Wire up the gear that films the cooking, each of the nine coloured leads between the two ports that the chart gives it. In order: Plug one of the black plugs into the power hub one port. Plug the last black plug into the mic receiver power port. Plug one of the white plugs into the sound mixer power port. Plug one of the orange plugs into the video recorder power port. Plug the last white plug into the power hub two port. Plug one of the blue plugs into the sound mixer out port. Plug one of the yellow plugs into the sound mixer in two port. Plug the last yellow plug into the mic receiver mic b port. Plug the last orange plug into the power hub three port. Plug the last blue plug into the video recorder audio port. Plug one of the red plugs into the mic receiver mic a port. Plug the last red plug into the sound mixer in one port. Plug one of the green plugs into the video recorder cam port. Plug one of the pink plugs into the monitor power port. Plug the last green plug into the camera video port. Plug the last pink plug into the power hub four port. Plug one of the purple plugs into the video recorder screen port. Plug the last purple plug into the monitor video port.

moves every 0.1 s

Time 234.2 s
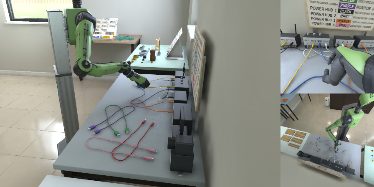C524 R509649619525588541588496453009t517530606i518564608m506544574r490541566e416596562

B502500578
B502500578
B502500574
B502500568
B502500560
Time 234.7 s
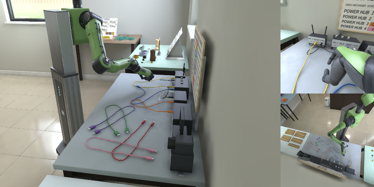C524 R515649655513588546598496479009t517530606i518564608m506544574r490541566e442596575

B501500549
B501500537
R500500499 B500500523
hold
R500500498
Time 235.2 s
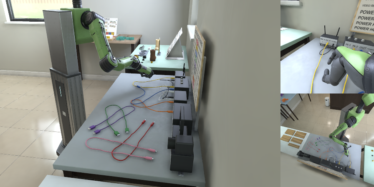C524 R515649668509588547599496488009t517530606i518564608m506544574r490541566e451596583

hold
hold
hold
R497501495500495499500t500498500i500502500
R494502489499490499500
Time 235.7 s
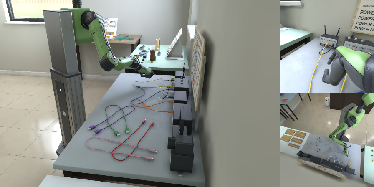C524 R514649666507588547600496492011t517529606i518565608m506544574r490541566e452594581

R489504480499483500500
R485507476499477502500
R479512476502476507500
R474516477506479511500
R477513481509483511500
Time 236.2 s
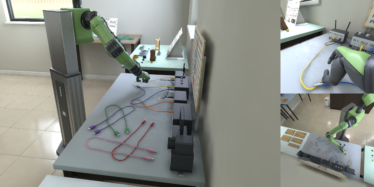C524 R503655654481585549596505529012t517528606i518566608m506544574r490541566e463570571

R484508485511486508500
R490505484511487504500
R493504482509487501500
R499503484504490498500
R504503489500494495500
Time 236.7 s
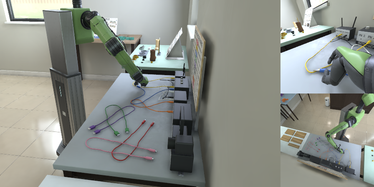C524 R499657646467577555587502549012t517528606i518566608m506544574r490541566e463567570

R505502495499497496500
R502501498499499498500
hold
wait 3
R500499501
R500499502
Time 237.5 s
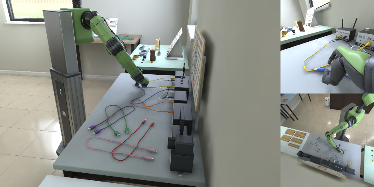C524 R500657645469579553586500550012t517528606i518566608m506544574r490541566e463567570

hold
hold
hold
R498501502498501499500
R496503505495503498500
R495506508493506496500
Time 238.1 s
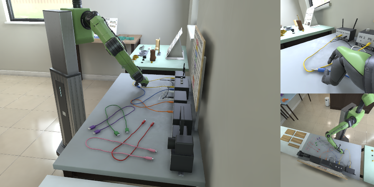C524 R500658647471581551587501549012t517528606i518566608m506544574r490541566e463567570

R494507510492508495500
R494508509492509494500
R495510508493508493500
R497511506496506494500
R498511503498504496500
